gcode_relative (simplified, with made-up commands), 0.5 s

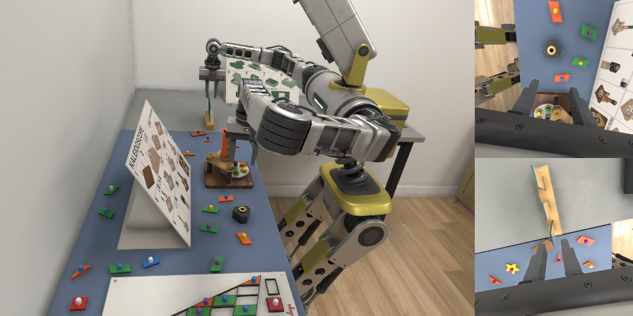R 385 -553 159, 0 0 -100, -100 1 0, 24. L 327 53 183, 1 0 -100, 98 -17 1, 49. Base. Camera 489 899 675, -15 -86 -49, -99 12 9

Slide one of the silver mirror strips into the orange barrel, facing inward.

T1 G91 G1 X0.3 Y-1.5 Z-3.3 A0.1 B0.0 C0.5 S24.3
T2 G91 G1 X-6.8 Y54.2 Z-26.2 A-0.2 B0.2 C-2.4 S48.9
